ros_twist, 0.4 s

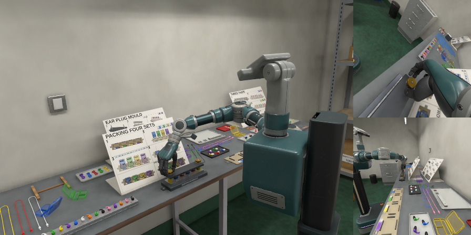R 545 -44 81, 1 0 -100, 1 100 0, 37, tips 15 21 124, 24 73 125, 7 73 125, -10 40 66, -21 39 60. Base. Camera -186 806 668, 60 -75 -27, -79 -61 -5

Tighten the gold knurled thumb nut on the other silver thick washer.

twist: {linear: {x: 0.002, y: 0.000, z: 0.000}, angular: {x: -0.03, y: 0.00, z: 1.94}}
gripper: {position: 0.038}
thumb: {thumb_x: 0.000, thumb_y: 0.000, thumb_z: 0.000}
index: {index_x: 0.000, index_y: 0.000, index_z: 0.000}
middle: {middle_x: 0.000, middle_y: 0.000, middle_z: 0.000}
ring: {ring_x: 0.000, ring_y: 0.000, ring_z: 0.000}
little: {little_x: 0.000, little_y: 0.000, little_z: 0.000}
cmd_vel: {linear: {x: 0.000, y: 0.000}, angular: {z: 0.000}}
